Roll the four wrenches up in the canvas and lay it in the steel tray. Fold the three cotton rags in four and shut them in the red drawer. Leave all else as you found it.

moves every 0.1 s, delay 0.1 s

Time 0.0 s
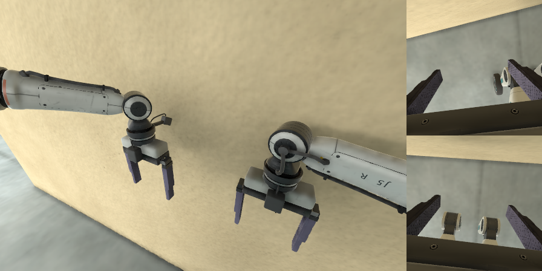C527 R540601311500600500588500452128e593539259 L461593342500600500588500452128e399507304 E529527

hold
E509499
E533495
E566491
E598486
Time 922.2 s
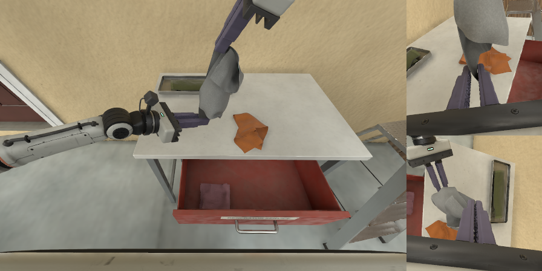C551 R511539344467583545509456589003e599508289 L503597345580540544548500412014e386560276 E500552

hold
hold
hold
hold
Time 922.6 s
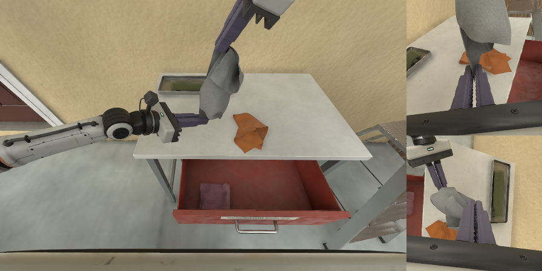C551 R511539344467583545509456589003e599508289 L503597345580540544548500412006e386560276 E500552

hold
hold
hold
hold
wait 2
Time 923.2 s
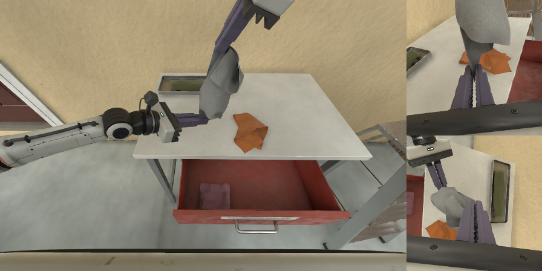C551 R511539344467583545509456589003e599508289 L503597345580540544548500412006e386560276 E500552

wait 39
L500500500500500500495
hold
hold
hold
hold
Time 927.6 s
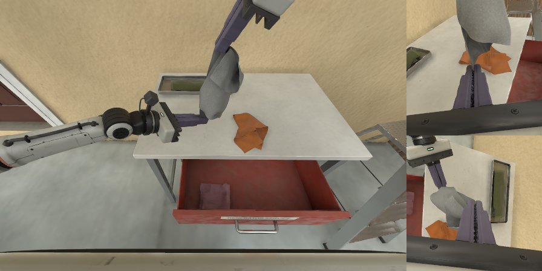C551 R511539344467583545509456589003e599508289 L503597345580540544548500412002e386560276 E500552

hold
hold
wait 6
R502500500 L497499500500500503500
R504501500 L493497500501500505500
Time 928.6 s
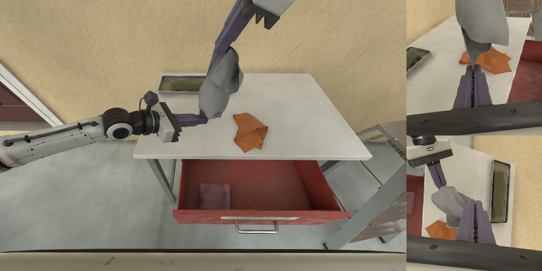C551 R511539344467583545509456589003e599508289 L503597345580540544548500412002e385559276 E500552

R505503500 L489495500501501508500
R506504501499500500500 L486494500501501510500
R508505501 L484493500501501512500
R509505500499500499500 L484491500501501512500
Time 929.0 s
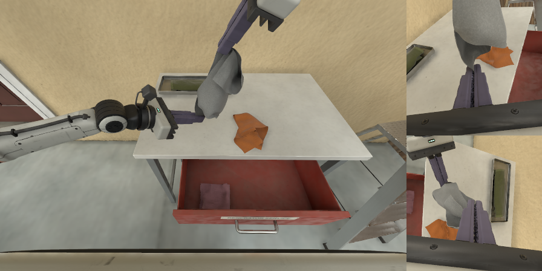C551 R513540344467584544509457590003e601509288 L498594345575550544547507412002e383554277 E500552

R508505500499500499500 L484489500501502512500
R508506501499500500500e506501496 L483489501501502513500
R508506502499499500500 L484489501500501513500e499478505
R508506501499499500500 L486488501500501512500e500480505
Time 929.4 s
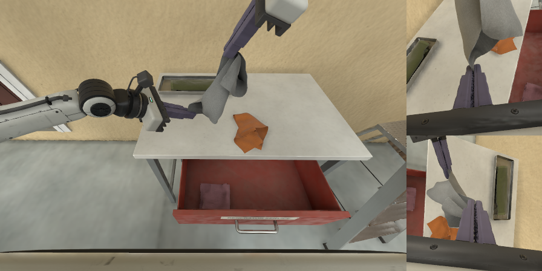C551 R517542345468584543509458590003e604510286 L491590345565562543542517411002e382545278 E500552

R508507501498500500500 L486486502500502510500
R508508501498500500500 L485484502499503509500
R508508501498500500500 L485482502499503508500
R509508501 L486481501499503508500
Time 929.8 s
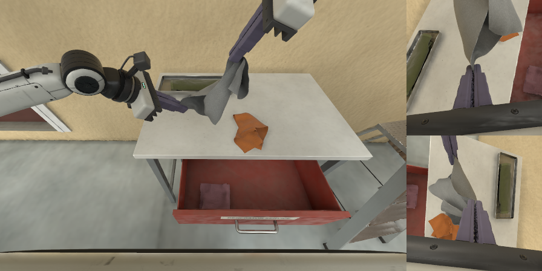C551 R520546345467585540508460591003e606512286 L484583346557572541536523410002e382538279 E500552

R508509501499500500500 L486481502499503508500
R507509501498500500500 L488481501499503508500
R506509502 L490481501499503508500
R505509502498500499500 L491481501499504509500
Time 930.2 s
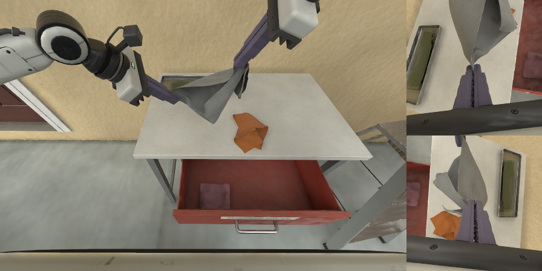C551 R524549346467586538508462592003e608515285 L479574346549579537529525408002e383532281 E500552

R503509501 L492482501500505510500
R502509501499500499500 L494483501501505511500
R502508501499500499500 L495483501501505511500
R502508501498500498500 L495484501501505511500
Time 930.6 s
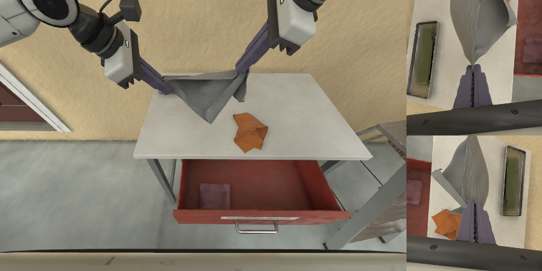C551 R525553346468587537508464593003e608516285 L476567347541584534520529406002e387528284 E500552

R502508501 L495485501502505511500
R501507500499500499500 L496487501502505510500
R501505500499500499500 L497489501501504508500e509484504
R501504501 L498492500500503506500e507488503
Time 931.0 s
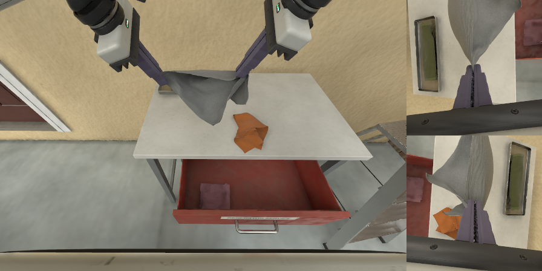C551 R525556346470589534507466594003e608517286 L474560347528590534506533406002e393519288 E500552

hold
L500499500
hold
hold
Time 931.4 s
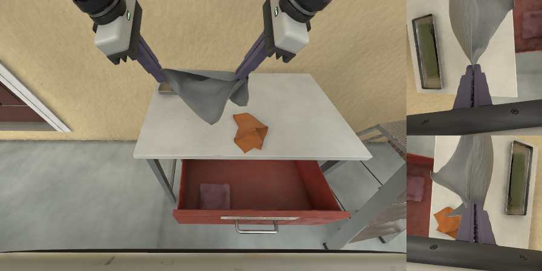C551 R526557347470589534506466594003e608517286 L473559347526591533503533406002e394518288 E500552

hold
hold
hold
hold
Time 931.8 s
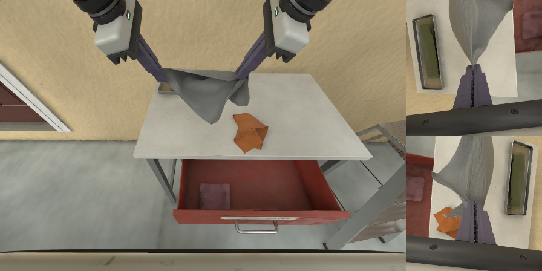C551 R526557347470589534507466594003e608517286 L473559347526591533503533406002e394518288 E500552

hold
hold
hold
hold
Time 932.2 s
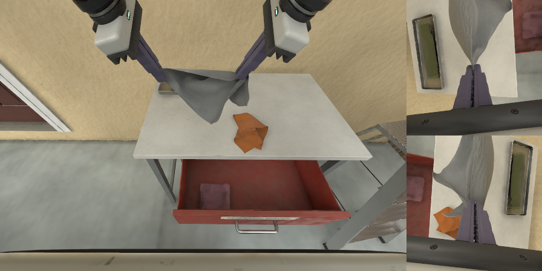C551 R526557347470589534507466594003e608517286 L473559347526591533503533406002e394518288 E500552

hold
hold
hold
hold
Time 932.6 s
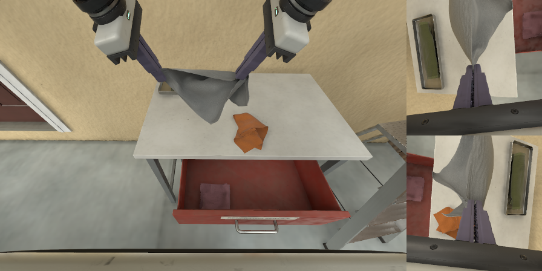C551 R526557347470589534507466594003e608517286 L473559347526591533503533406002e394518288 E500552

R499505499500501502500 L501497500501500500500
R497511498499502504500 L502494500
R496517498498503506500 L503490499502500499500
R495520498499504508500 L504488499
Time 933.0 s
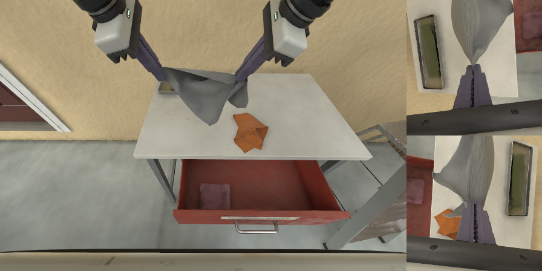C551 R525560346467588534510467594003e609521285 L474557347526590534504534406002e394517288 E500552

R494523497499504509500 L505486499502500498500
R493523497498505510500e512515492 L507486499502500498500
R493522498498505510500e511514492 L507487499502500498500
R492521497498505510500e509514493 L507487499502500499500
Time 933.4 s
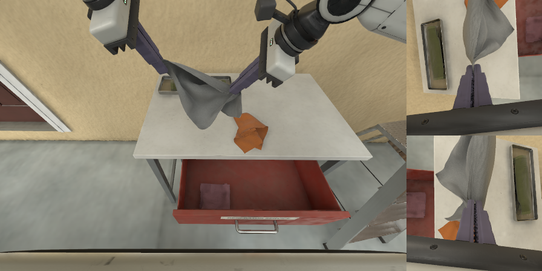C551 R522569345458584535519471594003e613526283 L476552347528589537505537407002e394516288 E500552

R492520497498505510500 L507488498502500499500
R493518497498505510500 L507489498502500498500
R492516496499505511500 L507490499502501498500
R492515496499504512500 L507490499502501499500
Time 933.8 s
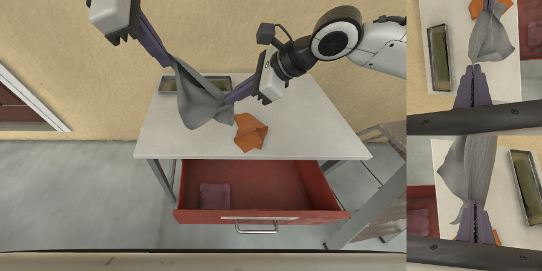C551 R518578344447576536532478592003e618534279 L480547346530587539506540408002e396514289 E500552

R491515497499504512500 L508490499502500499500
R491515497500504512500 L509490499
R490514496500504512500 L509491499501500498500
R491513496499504512500 L509491499502500498500
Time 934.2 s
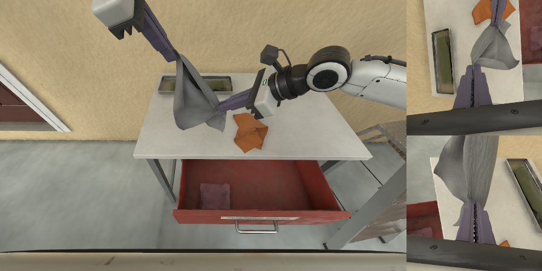C551 R513583342435565540540485590003e621541275 L483543345531586541506541409002e399512290 E500552

R490512496499504512500 L509491499
R490511496499504512500 L510491499502500499500
R491510496499503511500 L510492499
R492509496499503509500 L509492499502500498500
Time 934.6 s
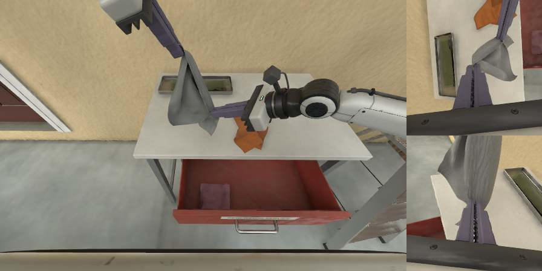C551 R508587340426551543547494588003e622548272 L488541345532585543506543410002e401511291 E500552

R493507497499503507500 L507494499
R495506498499502505500 L505495500
R497506499499501503500 L503496500
R500505500
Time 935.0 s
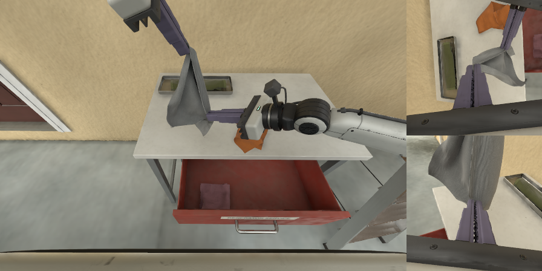C551 R505588339422543546550499586003e622552270 L490539345533584544507544410002e402510291 E500552

hold
hold
hold
hold
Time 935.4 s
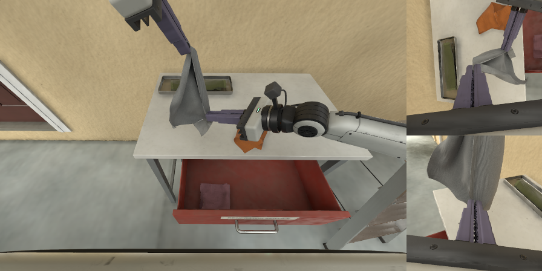C551 R505588339421541546550500586003e622553270 L491539345533584544507544410002e403510291 E500552

hold
R501505500499500498517
hold
hold
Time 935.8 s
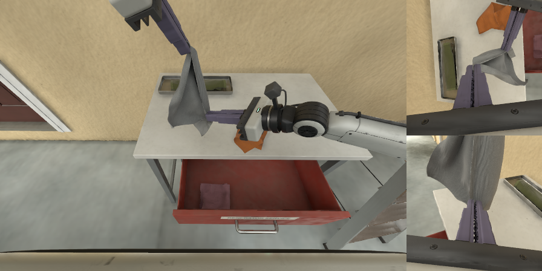C551 R505588339421541546550500586003e622553270 L491539345533584544507544410002e403510291 E500552

hold
L499500499500500500500
Le499497498
R500499501500500500520
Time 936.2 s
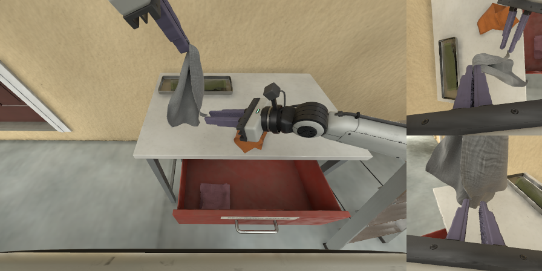C551 R505589339422543545550500586020e622553270 L491538345533583544507545411002e402509291 E500552

hold
R500500500 L500501500
hold
hold
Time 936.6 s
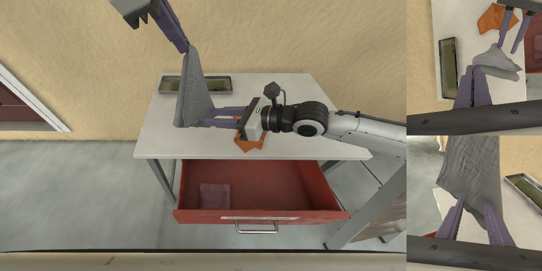C551 R505589339422543545550500586040e622552270 L491538345533583544507544411002e402509291 E500552

hold
hold
hold
hold
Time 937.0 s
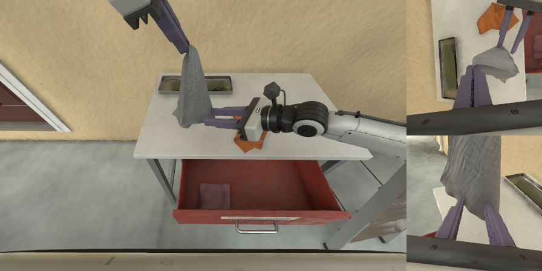C551 R505589339422543545550500586040e622552270 L491538345533583544507544411002e402509291 E500552

hold
hold
hold
hold
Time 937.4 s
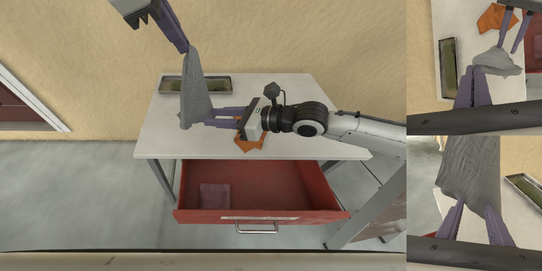C551 R505589339422543545550500586040e622552270 L491539345533583544507544411002e402509291 E500552

hold
hold
hold
hold
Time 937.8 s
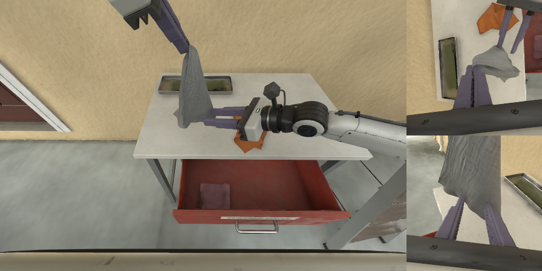C551 R505589339422543545550500586040e622552270 L491539345533583544507544411002e402509291 E500552

hold
hold
hold
hold
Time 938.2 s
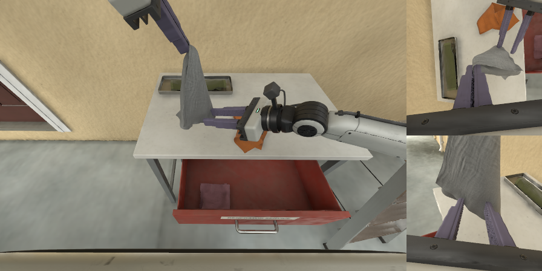C551 R505589339422543545550500586040e622552270 L491539345533583544507544411002e402509291 E500552

hold
hold
hold
hold
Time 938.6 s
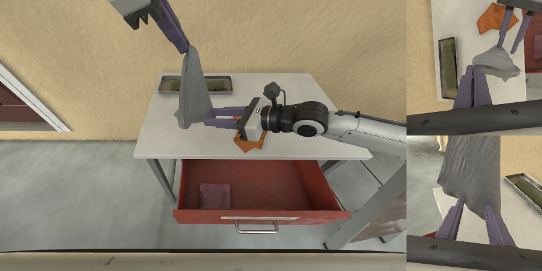C551 R505589339422543545550500586040e622552270 L491539345533583544507544411002e402509291 E500552

hold
hold
hold
hold
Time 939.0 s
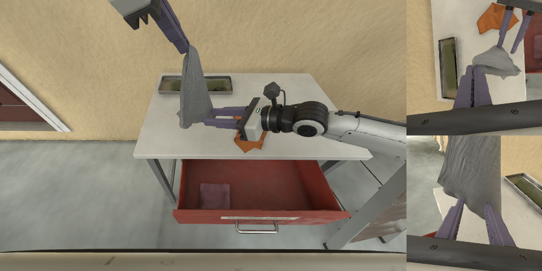C551 R505589339422543545550500586040e622552270 L491539345533583544507544411002e402509291 E500552

hold
hold
hold
hold
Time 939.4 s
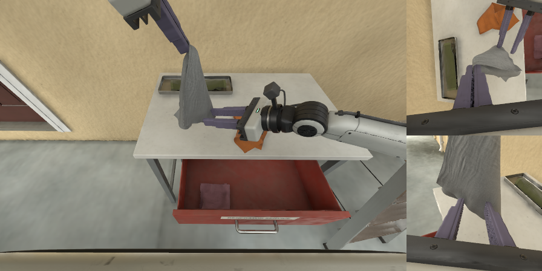C551 R505589339422543545550500586040e622552270 L491539345533583544507544411002e402509291 E500552

hold
hold
hold
hold
hold
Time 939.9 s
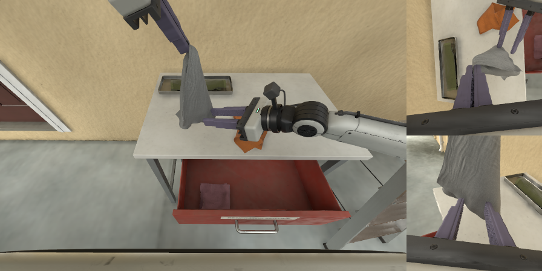C551 R505589339422543545550500586040e622552270 L491539345533583544507544411002e402509291 E500552

hold
hold
hold
R504498498 L499500500499498499500
R508496495 L499500500498496498500
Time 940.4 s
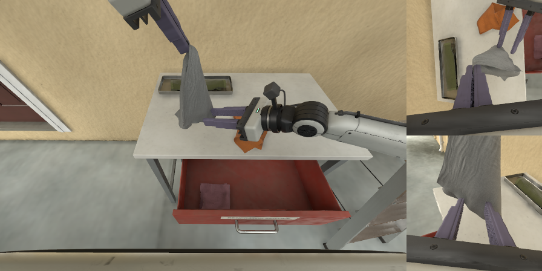C551 R505589339422543545550500586040e622552270 L491539345533583544507544411002e402509291 E500552

R512495493 L498499501498495498500
R514494491 L497499501497494498500
R515493491 L497499501496493497500
R514493492 L498499500496492497500
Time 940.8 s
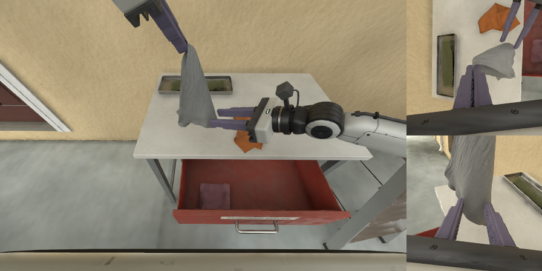C551 R512586335422543546551500586040e627548264 L489538345532584543518539410002e402509291 E500552

R510495494 L498499500497491497500
R506497496 L499499501497491497500
R504499498 L499500501496492496500
R502500499 L499500501496492496500
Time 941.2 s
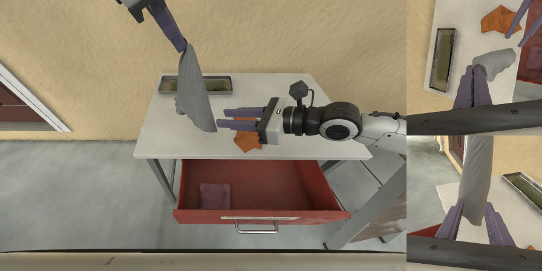C551 R515584334422543546551500586040e629546261 L489538345531585543530534411002e403508291 E500552

R502500499 L499499500496491497500
R502499499 L500499500496491497500
R502499499 L500499500497492497500
R502499499 L500500501497492497500
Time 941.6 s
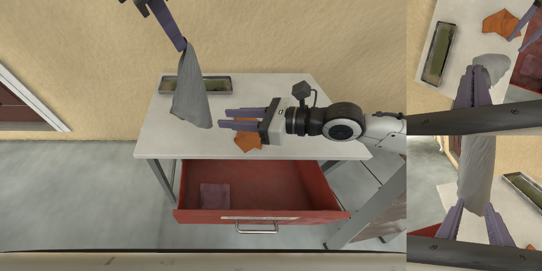C551 R516584333422543545550500586040e629546260 L489538345530586542544526414002e404508291 E500552

R502500499 L499500501497491497500
R502500499 L499500501496491497500
R502500499 L500499500496492497500
L500499500496492497500
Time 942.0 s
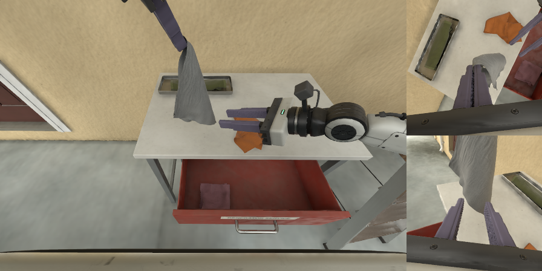C551 R517584333422543545550500586040e630545259 L488538346528587541556519419002e405507292 E500552

R501500499 L500500500497491497500
L500500500497491497500e501495499
R501500499 L500500500496492497500
L500499500496492496500
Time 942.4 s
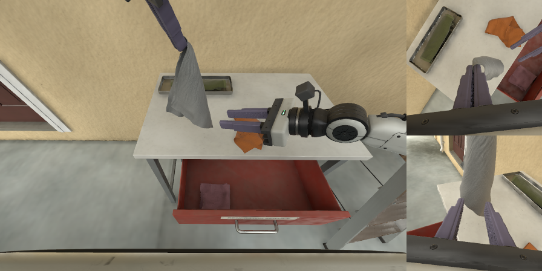C551 R517584332422543545550500586040e630546258 L488538346527588540566514426002e406506292 E500552

R501500500 L500500501496491497500
L499500501497491497500
R501499500 L500500500497492497500
L499499500497492497500
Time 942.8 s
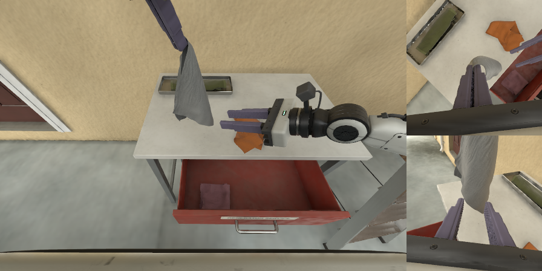C551 R517584332422543545550500586040e630545258 L488538346526589538576505436002e406506292 E500552

L500499500496492497500
L500500500497493497500
L500500500498494498500
L500500500498495498500
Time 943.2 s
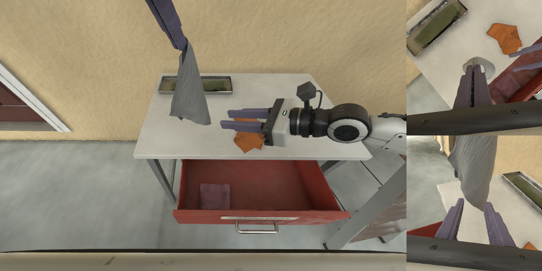C551 R517584332422543545550500586040e630545258 L488538346526589537583499444002e407505292 E500552

hold
hold
hold
hold
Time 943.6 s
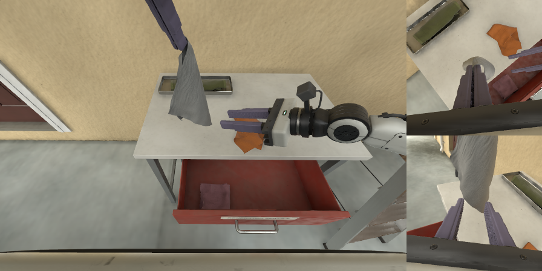C551 R517584332422543545550500586040e631545258 L488538346526589537584498446002e407505292 E500552

hold
hold
hold
hold
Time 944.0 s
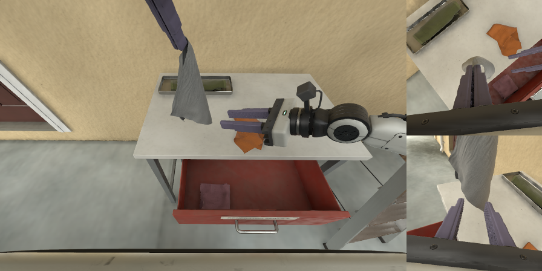C551 R517584332422543545550500586040e630545258 L488538346526589537584498446002e407505292 E500552

hold
hold
hold
hold
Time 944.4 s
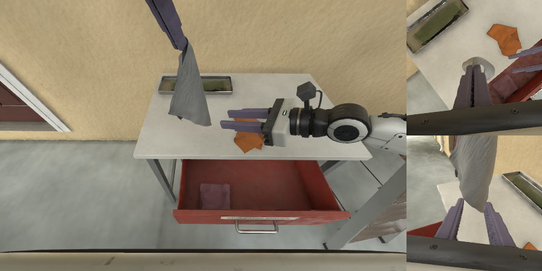C551 R517584332422543545550500586040e630545258 L488538346526589537584498446002e407505292 E500552

hold
hold
hold
hold
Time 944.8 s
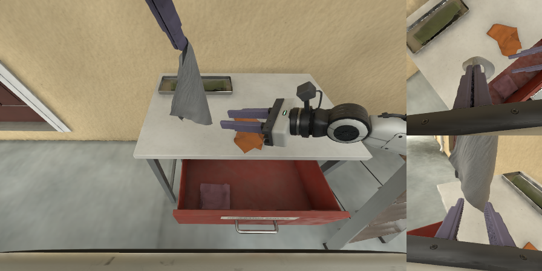C551 R517584332422543545550500586040e630545258 L488538346526589537584498446002e407505292 E500552

hold
hold
hold
hold
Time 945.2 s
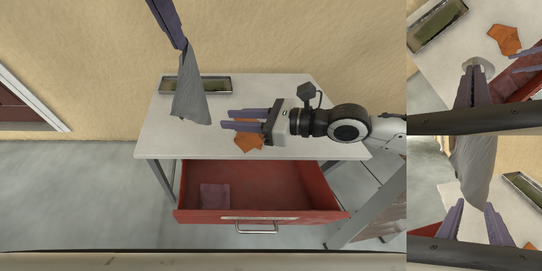C551 R517584332422543545550500586040e630545258 L488538346526589537584498446002e407505292 E500552

hold
hold
hold
hold
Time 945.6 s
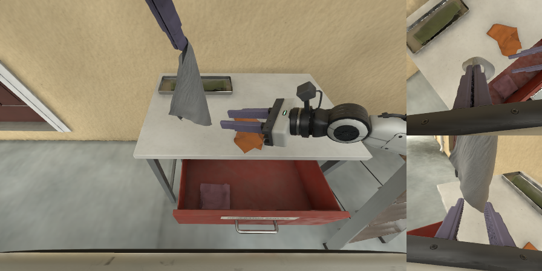C551 R517584332422543545550500586040e630545258 L488538346526589537584498446002e407505292 E500552

hold
hold
hold
hold
hold
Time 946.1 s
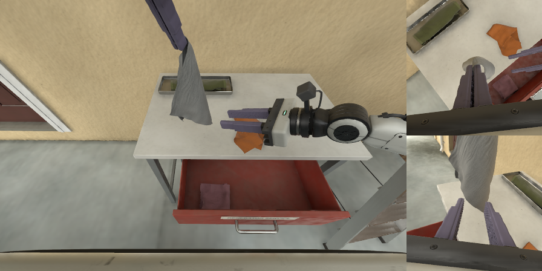C551 R517584332422543545550500586040e630545258 L488538346526589537584498446002e407505292 E500552

hold
hold
hold
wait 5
L499500500500499501500
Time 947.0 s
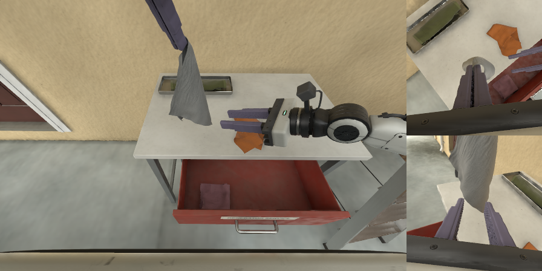C551 R517584332422543545550500586040e630545258 L488538346526589537584498446002e407505292 E500552

L498500501501498503500
L498500501501497504500
L497501501501496505500
L496501502501495506500
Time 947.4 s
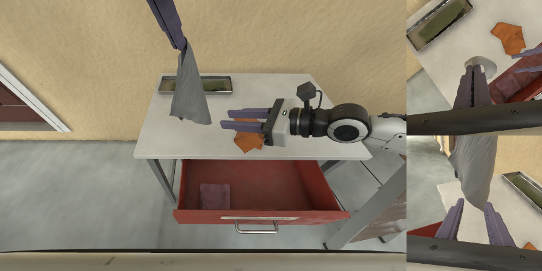C551 R517584332422543545550500586040e630545258 L487538346519590539586503449002e410503292 E500552

L496500502502495507500
L495500501502495507500
L496500501501496507500
L496500501501495506500
